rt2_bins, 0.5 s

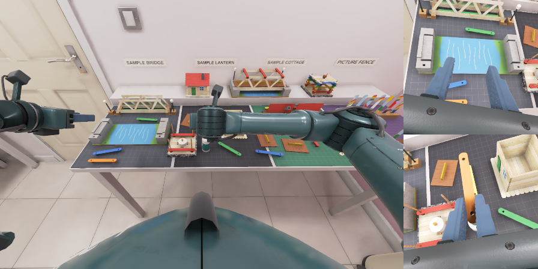R 511 -24 166, 77 -2 -64, -2 -100 0, 13. L 466 370 222, 76 -14 -63, -18 -98 0, 44. Base. Head 0 46. Camera 110 0 512, 69 0 -72, 0 -100 0

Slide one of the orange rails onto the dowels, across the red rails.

0 123 183 97 129 127 126 238 128 128 128 128 128 128 153 128 128 128 128 128
